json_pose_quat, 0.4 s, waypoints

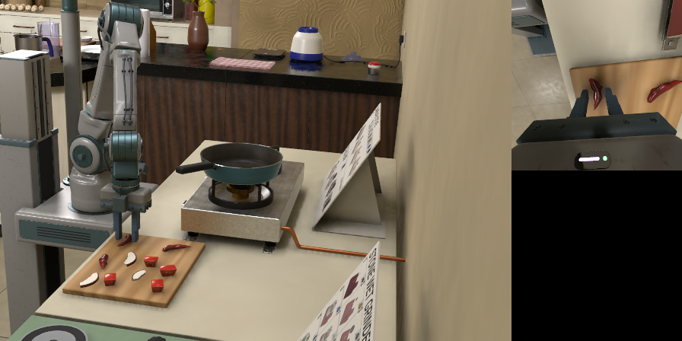R 268 -278 31, 0 0 -100, 100 0 0, 31. Base. Camera 862 -1668 719, -19 93 -32, 98 22 4
{"arm": {"position": [0.268, -0.278, 0.031], "rotation": [0.001, 0.707, 0.707, -0.001], "gripper": 0.031}, "base": [0.000, 0.000, 0.000]}

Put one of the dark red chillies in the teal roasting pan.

{"arm": {"position": [0.268, -0.278, 0.022]}}
